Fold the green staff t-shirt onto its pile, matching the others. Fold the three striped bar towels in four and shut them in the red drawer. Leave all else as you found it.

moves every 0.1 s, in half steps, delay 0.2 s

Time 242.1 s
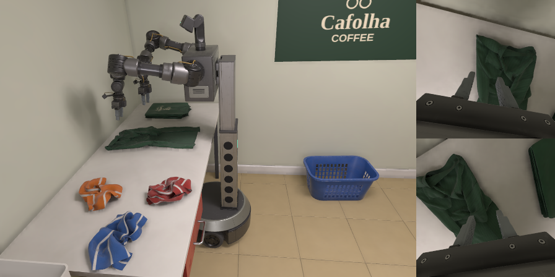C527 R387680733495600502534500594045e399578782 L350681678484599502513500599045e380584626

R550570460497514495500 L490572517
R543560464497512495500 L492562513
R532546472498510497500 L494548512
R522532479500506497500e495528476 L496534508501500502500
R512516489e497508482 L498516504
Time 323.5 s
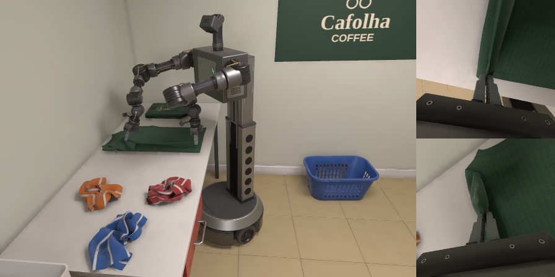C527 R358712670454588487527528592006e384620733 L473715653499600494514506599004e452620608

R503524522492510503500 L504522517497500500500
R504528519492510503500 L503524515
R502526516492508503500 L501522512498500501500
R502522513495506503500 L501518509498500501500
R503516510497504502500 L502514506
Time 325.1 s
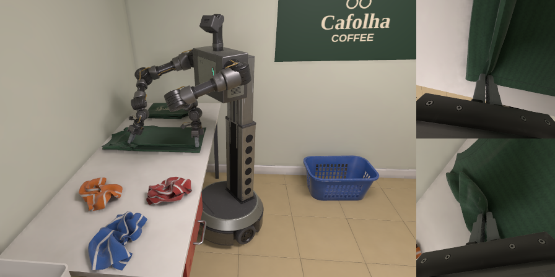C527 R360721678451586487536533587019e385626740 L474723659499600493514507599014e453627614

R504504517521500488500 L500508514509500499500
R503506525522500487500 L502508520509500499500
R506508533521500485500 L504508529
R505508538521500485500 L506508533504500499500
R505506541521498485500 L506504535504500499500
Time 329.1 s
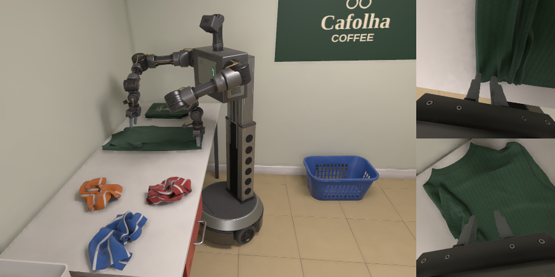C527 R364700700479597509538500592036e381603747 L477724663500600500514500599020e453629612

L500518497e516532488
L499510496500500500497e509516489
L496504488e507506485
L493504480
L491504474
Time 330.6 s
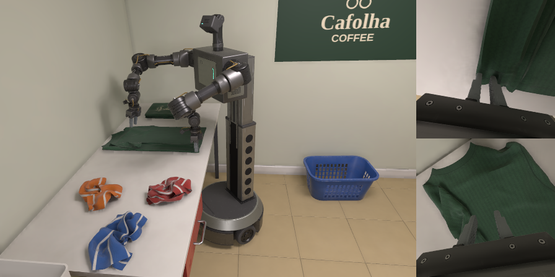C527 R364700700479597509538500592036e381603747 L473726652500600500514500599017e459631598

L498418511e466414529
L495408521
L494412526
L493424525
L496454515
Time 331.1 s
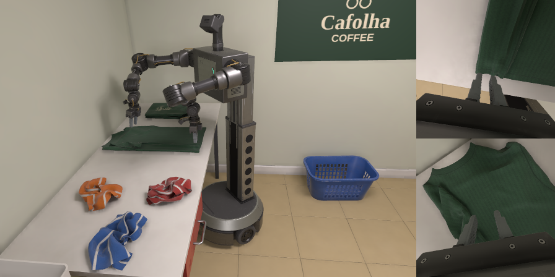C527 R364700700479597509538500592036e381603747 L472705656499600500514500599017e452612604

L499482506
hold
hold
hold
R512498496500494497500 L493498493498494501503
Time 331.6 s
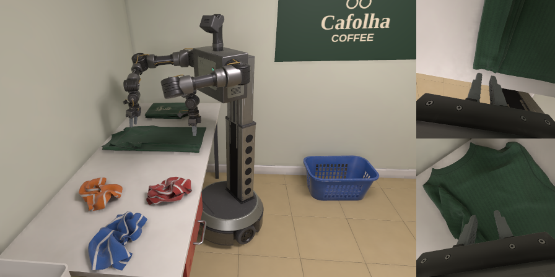C527 R364700700479597509538500592036e381603747 L472701657500600500514500599017e451607606

R526498491500486497500 L481496484500488503500
R543498484500478497500 L469492470498482504500
R555498481502472496500 L463492462498478504500
R564496476503468493500 L459490456497474507500
R569496476501464492500 L455488454497472507503
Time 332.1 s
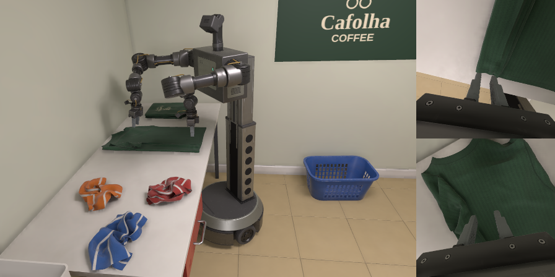C527 R371699698480598507526499597036e381603746 L466700653498600499503501600020e452605601

R571496476501464492500e500486476 L452488453496470508500
R573496478501464494500e502476464 L452488453496470508500
R571494476501464494500e502478462 L454488452496470508500
R571496479503464493500e503488463 L454488452497470507503
R571496476501462492500 L454488452497470507500
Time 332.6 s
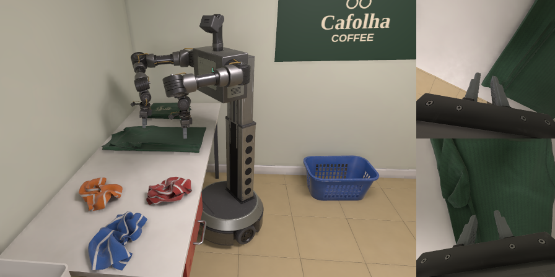C527 R389698692484599502495497600036e381600739 L455697641492600495477503597023e457600591

R571498476501462492500 L454488452497470507500
R571496476503464493500 L452488450496470508500
R571496479503464493500 L452488453496472508503
R573496478503464493500 L454488452496472508500e511482485
R571496476501464492500 L454488452497472507500e511482485
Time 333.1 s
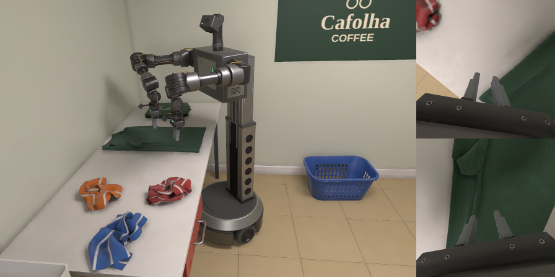C527 R407697686490599500463496593036e383599729 L443694629488599490453504588029e461596584

R571494476501464492500 L454488452497470507500
R573494478501464492500 L454488452497470507504
R573496478503464493500 L454488452496470508500
R570496477501464494500 L454486452496470508500
R564496479501466494500 L459488456497474507500
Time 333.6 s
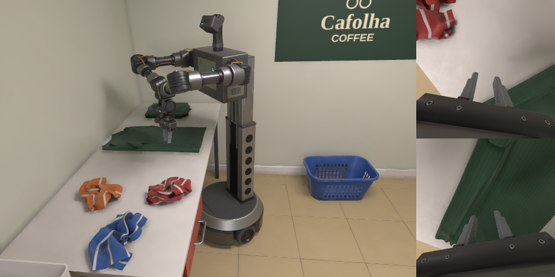C527 R425696680496600500436498576036e386600716 L431691617486598484432502573033e463593581

R557498484501470494500 L463490462497478507500
R543498489501478494500 L473492473498482504500
R530498491500484497500 L480494482498488504500
R515498497 L489496491
R506500498 L496500498498498501500
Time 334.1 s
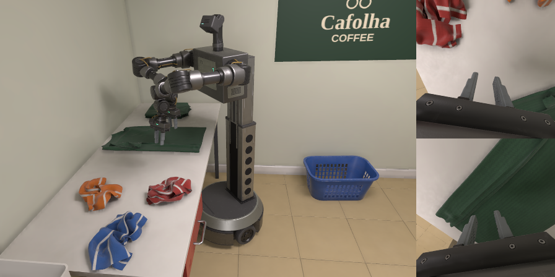C527 R438695676500600500419500559036e391602705 L423688608485597479419500559033e464592580

Re499494498
R500500500
hold
hold
B500500499
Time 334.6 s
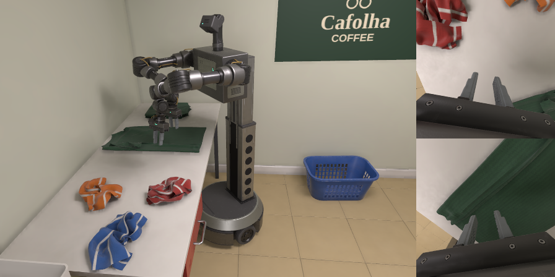C527 R438695676500600500419500559036e391601704 L422689608485596478419501559033e464592580

B500500494
B500500487
B500500479
B500500473
R500500503 B500500466
L498498501 B500500459
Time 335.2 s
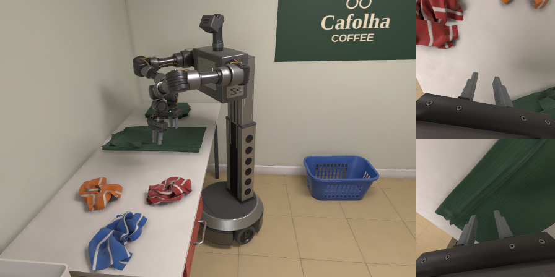C527 R437695680500600500422500562036e392601711 L419689612484597479422500562033e458592583

B500500453
B500500448
L500500503 B500500442
R500500503 B500500437
B500500433
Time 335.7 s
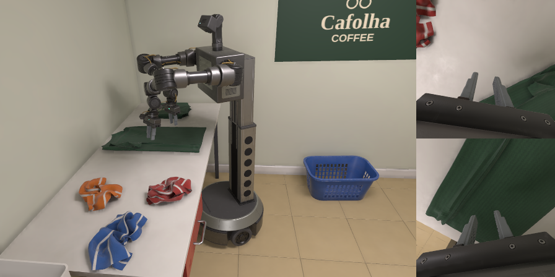C527 R435695696500600500435500576036e396601734 L404688633481597482434500575033e438592597

B500500428
B500500424
B500500421
L501500502 B500500417
B500500415
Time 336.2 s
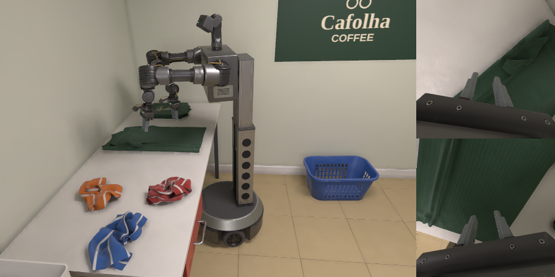C527 R437696720500600500456500590036e409601767 L391688667477597488456500590033e415592623

B500500413
B500500412
B500500411
B500500411
B501500412
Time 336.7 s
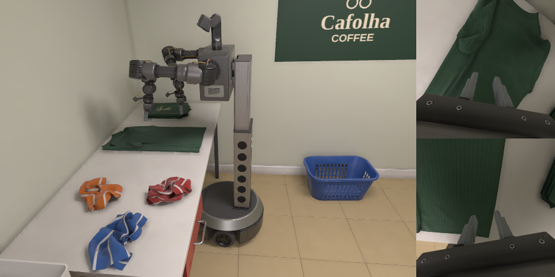C527 R446696743500600500483500599036e436601799 L387689705474597495483501599033e396592661

B501500412
B500500414
B500500416
L502498499 B500500418
B500500421
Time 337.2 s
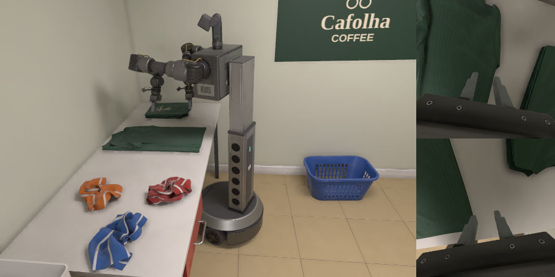C527 R464696765500600500515500599036e471601821 L396689748474597503515501599033e391592702

B500500425
B500500428
B500500434
B500500440
B500500444
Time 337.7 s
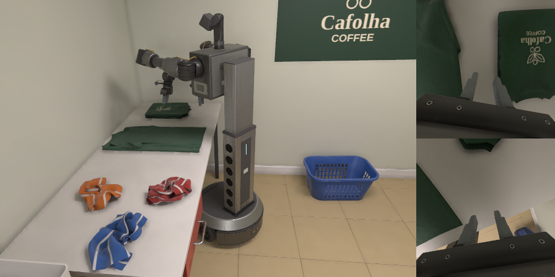C527 R484696779500600500541500591036e505601831 L414689781476597510541501591033e396592737

L498500497 B500500449
B500500455
B500500462
B500500469
B500500475
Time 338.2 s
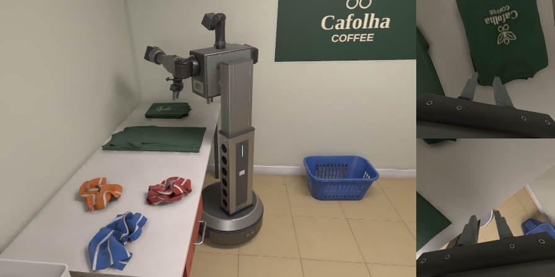C527 R500696785500600500558500582036e529601832 L431688799478596515557501582033e405592759

R497500500 B500500482
R496500498 L498498497 B500500489
B499500496
L497500500 B490500499
B474500500
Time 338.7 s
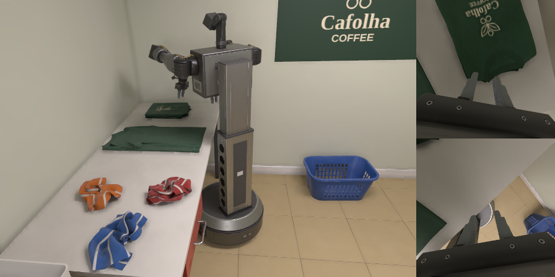C527 R505696786500600500563500578036e536601831 L438688805479596516563501578033e408592765

B458500501
B450500501
B449500501
B458500501
L498502504 B472500501
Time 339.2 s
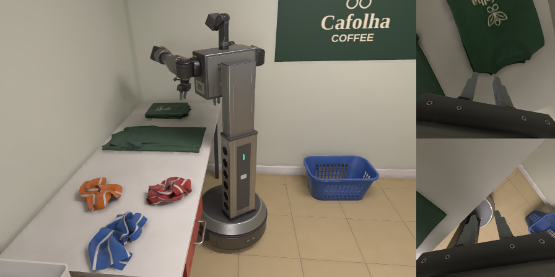C527 R513696771500600500563500578036e545601814 L446689790479597516563501578033e417592748

R493506515 B489500502
B499500509
L496506508499500498500 B502500522
L499498496 B500500538
L499494488 B499500552
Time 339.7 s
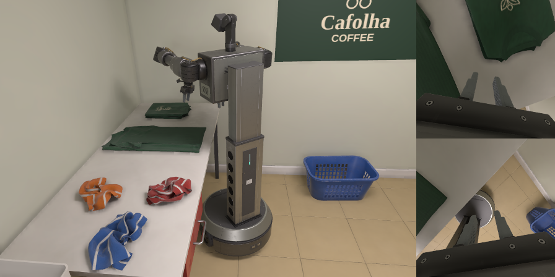C527 R516696763500600500562500579036e545601808 L448689781479597515562501579033e418592738

R497496492 B500500562
R496500498 L496500498 B500500570
B500500575
B500500577
R500498497500498500500 B500500577
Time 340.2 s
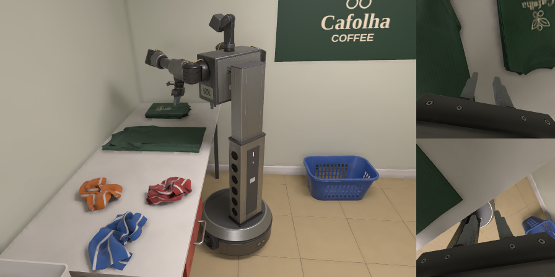C527 R496696755500600500542500591036e515601806 L426689756476597510541500591033e407592710

B500500573
B500500565
B500500556
B500500544
R502500503 L502500503 B500500530
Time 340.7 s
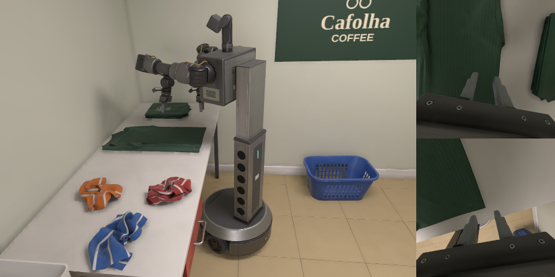C527 R477695742500600500517500599036e483601796 L409688726475597505518500598033e402592676

R504500502 B500500515
R504500502500502500500 L502500503
hold
hold
hold
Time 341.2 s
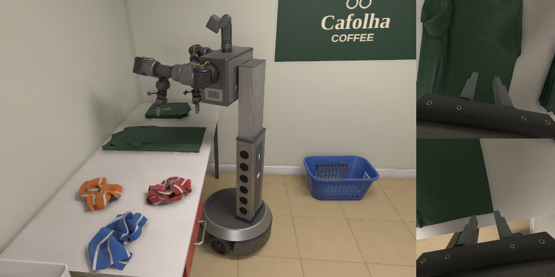C527 R474695739500600500512500599036e476601793 L407688719474597503512500599033e403592669

hold
R503504498 L489506508501502502500
R506510498 L476514522501506504500
R512518499 L461526535502510506500
R512522499 L450532543503512508500
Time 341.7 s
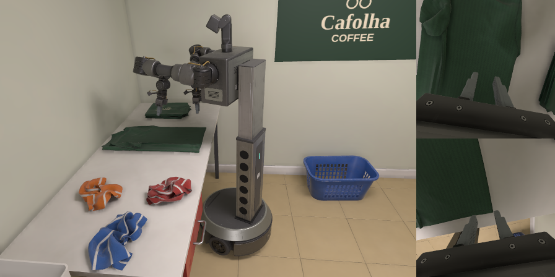C527 R475696739500600500512500599036e476602794 L405689720474596504513500599033e403593670

R515526497 L442538549503512508500
R514526495500502500500 L436538555503514510500
R515526494 L436540555503516510500
R517528496 L436540558504516512500
R518528497 L436540558504516512500
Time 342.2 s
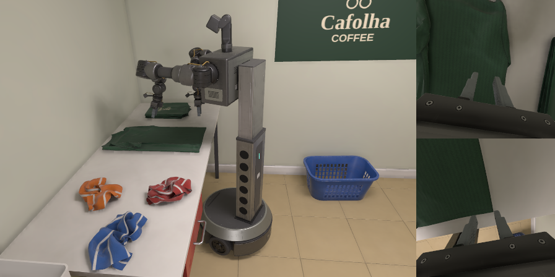C527 R478702738500600500513500599036e476608793 L392698732468594508524500597033e406601676

R515528497 L437540557505516511500
R515524497 L441536552504514509500
R512522496500502500500 L448532544504512509500
R510516497 L461524535503510508500
R506512498 L473516524
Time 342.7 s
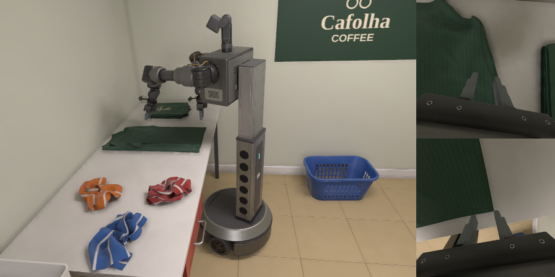C527 R482709737500600500514500599036e477615792 L375708747461591515537500593033e413612685

L488508514502504503500
R502502499 L496502505501502502500
hold
hold
hold
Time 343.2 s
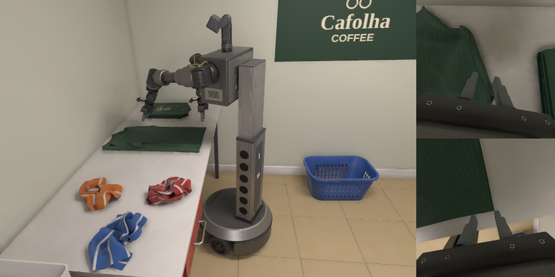C527 R483711737500600500514500599036e477617792 L372711750460590517540500592033e415616688

R502510503500500500497 L498510501498500501500e506518505
R503522505498500501500 L500520503497500502500e515532511
R504534509496500501500 L501532504492498503500e533546523
R504538512494500502500 L500536507492498503500e544550530
R504528509 L502528506494500502500e533544516
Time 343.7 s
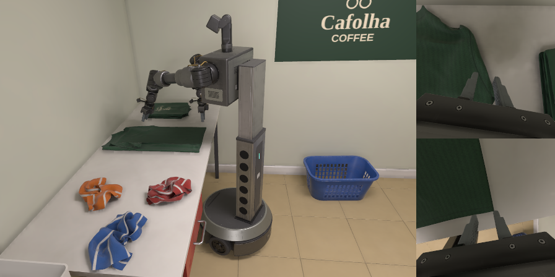C527 R483714737500600499514501599033e479620794 L372713750459590516539502592033e418621690

Le512528499
Le498520487
Le496520483
Le494520482
Le494520482
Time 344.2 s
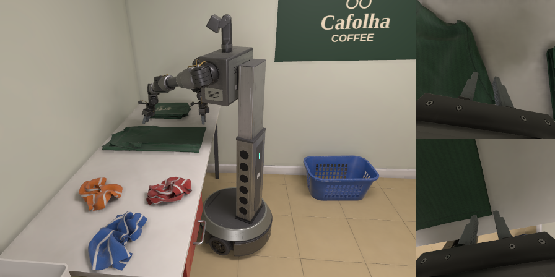C527 R484718739499600497514503599033e482623796 L372718751458590513539506592033e422629690

Le493522480
Le492524479
L499500498e494526477
L499500498501500502500e496528481
Le497532475
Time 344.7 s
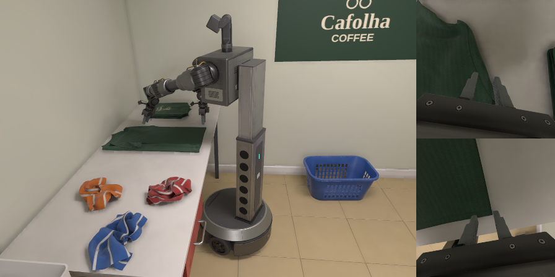C527 R484718739499600497514503599033e482623796 L372718751458590512539506592033e421635686

Le500536476
Le504536478
Le506536481
Le510540480
L500500500e513542481
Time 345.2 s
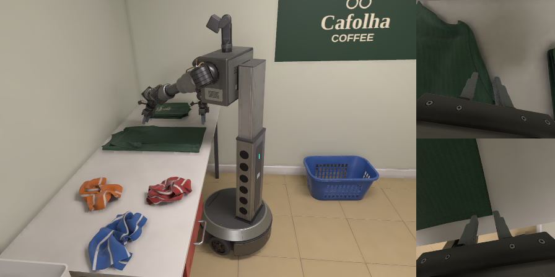C527 R484718739499600497514503599033e482623796 L372718751458590513539506592033e421643680

R501510502 L500508500498500501500e515528497
R503526505497500500500 L500524503495500503500e519510516
R504534509496500501500 L500530507493500505500e520496528
R504530509 L501526504495500503500e515494528
R502524506 L501520504497500502500e513494522
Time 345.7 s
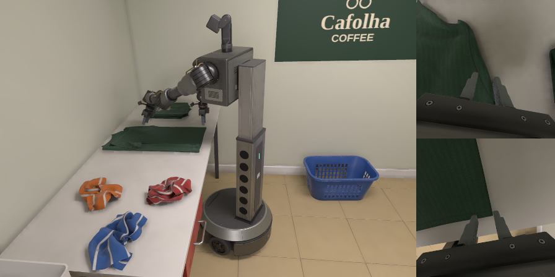C527 R484721739500600496514504599033e485627798 L372721751457590510539508592033e425648681

R501522502498498501500 L500522500e513498518
R499520498 L499522498e513500515
R500518500500500500500 L499516498e508500511
R500512500 L501510502e507500507
R500508500500500500495 L501508502500500500496e506500505
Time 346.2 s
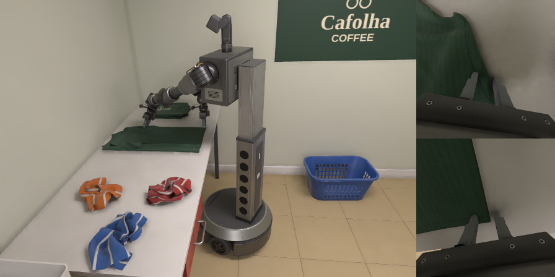C527 R484727740499600494513506599033e487631799 L371726751456589509539510592033e428647685

R500506497 L499508498
R499506496500500500490 L499508496500500500490
R498506494 L497508492
R498506494499500498496 L497508492499500498497
R498506494 L496508491
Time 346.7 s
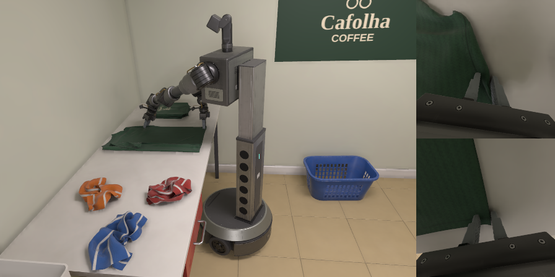C527 R485728740499600494513506599023e487632799 L372727751455589509539510592022e428648685

R499506496500502500495 L497508492500500497494
R498506494 L496508491
R498506494502500499496 L497508492500500500496
R498506494 L496508491
R498506494500500500497 L496508491499500498497
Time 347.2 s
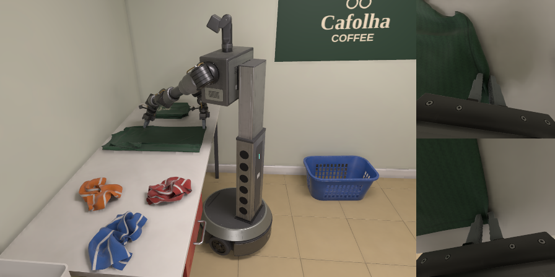C527 R484728738499600494514506599010e486632798 L371727750455589509539510592010e427648683

R498506494 L496508491
R498506494 L497508492
L497508492
hold
hold
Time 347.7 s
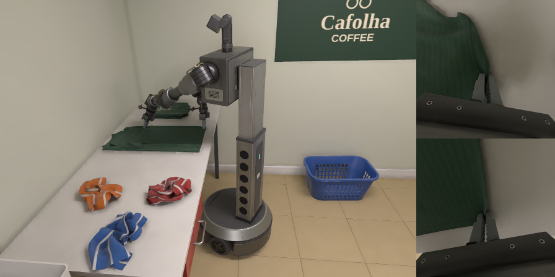C527 R484728737499600494514506599006e485632797 L370727749456589509539510591006e426649682

hold
hold
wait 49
R499500498502500499500 L499500496500498500500
R500490497 L500492493502496499500
R498480494 L499482491503494498500
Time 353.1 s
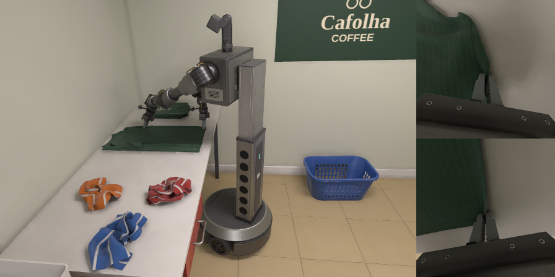C527 R484728737499600494514506599006e485632796 L370726749456589509539510592006e426649681

R499470491503500500495 L499472491503494498495
R499464488504500499500 L501466492504494499500
R501464487504500499500 L499466488504492499500
R498466484 L498468484506490498500
R498470480504500499500 L496470481508490497500
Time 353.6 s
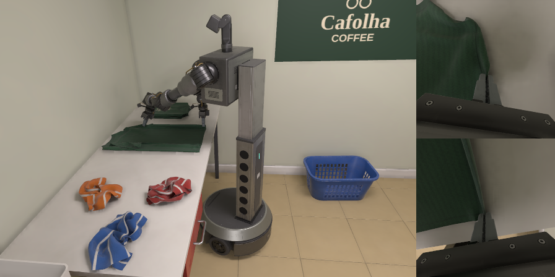C527 R484721735499600497514503599002e480627793 L370720746456589509534507594004e423651675

R495472476e467472460 L498472477509490496500
R496474471 L497474472509490496500
R496476471502500499500 L496476471508488497500
R496480471503500498500e469472453 L496482471508488497500
R497486472e470468450 L496488473509490499500
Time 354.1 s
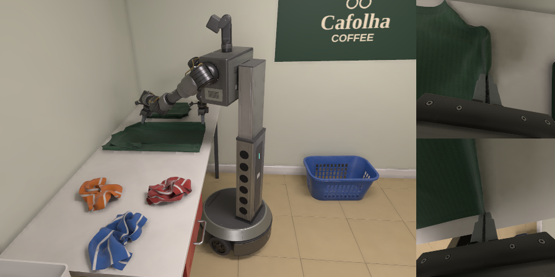C527 R483714728499600499514501599002e473621784 L369713740458590512525499597004e420655667

R496490473e475472459 L496492473510490497500
R496492471e483484466 L495494472510490497500
R496492473 L497494472510490497500
R497494472 L497496472510490500500
R497496475 L497496472509490499500
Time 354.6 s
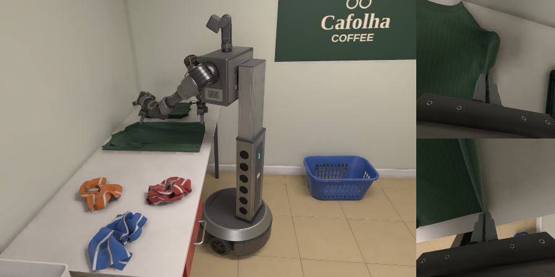C527 R482711721500600500514500599002e467615774 L368710734458589516517490598003e421660659

R497496472 L496496473509490499500
R496498473 L495498472510488497500
R496500473 L496500473512490499500
R497504475 L497502472510490500500
R499506474 L497506475510490500500
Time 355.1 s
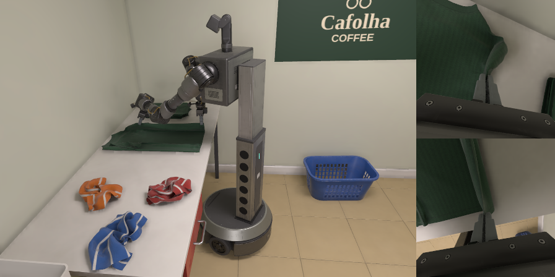C527 R481710715500600500514500599002e465615767 L367710727458588520508482598003e422665652

R497510475 L498510477512490499500
R496512473 L495514476512490499500
R497516475 L497516478510490500500
R497518475 L497516478510490500500
R498518477 L498518480510492500500
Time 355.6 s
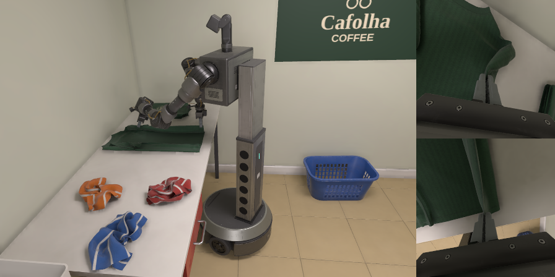C527 R480713708500600500514500599002e464618761 L366712721456587524499473596003e424669643

R497522478 L498522480510490500500
R497526478e503530480 L498524480510490500500
R498530480e507538485 L497528482508490501500
R497528482500500503500 L497526485508492501500
R498524487 L499522491506494501500
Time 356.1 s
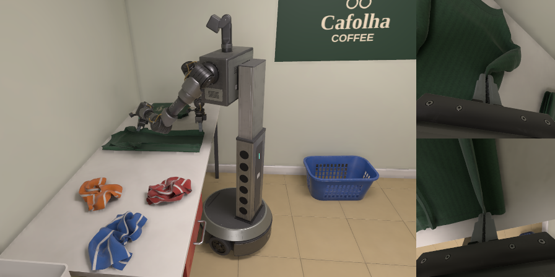C527 R479719703501600500514500599002e464625756 L366718716454584527492465593003e425672635

R499518491 L500516493503494500500
R499510496 L500508497503496500500
hold
hold
hold
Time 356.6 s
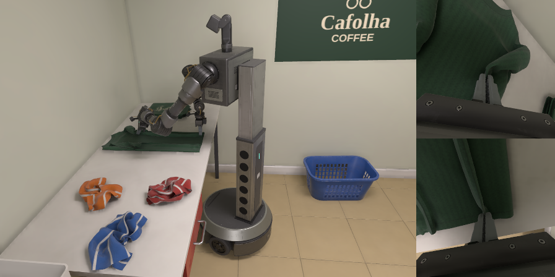C527 R479723701499600500514500599002e465628754 L366721714452583528488462592003e426672632

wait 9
R499500498500500497510 L500498500494500499510
R496500498500500497514 L499498498490502500515
R497502495 L495500496484504499500
R497504492 L493504490482504498511
R500506486 L491502484480504500500
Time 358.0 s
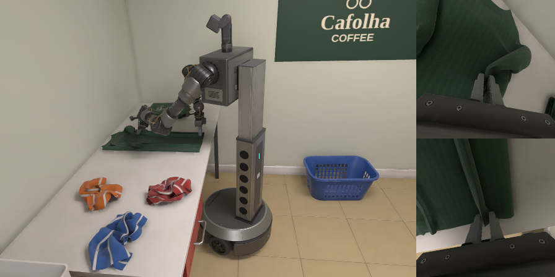C527 R478723700501600500514500599016e465628754 L365721714453585524489468594018e425671634

R499506481 L489504478476504500500
R497506475 L487504475474504501500
R496506473 L489504474476504500500
R496504473 L487504472478504501500
R497502472 L487502472478504501500
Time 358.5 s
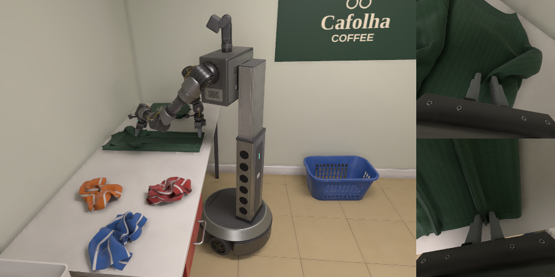C527 R478724695501600500514500599016e465630749 L362722709453588508493487599020e422668639

R497500472 L487502472481504501500
R497500475500500500504 L488498477487506502503
R498498480 L490498480
R497496482500500500506e503510490 L490492485498504501505
R498488487e502508496 L491484491500504503500
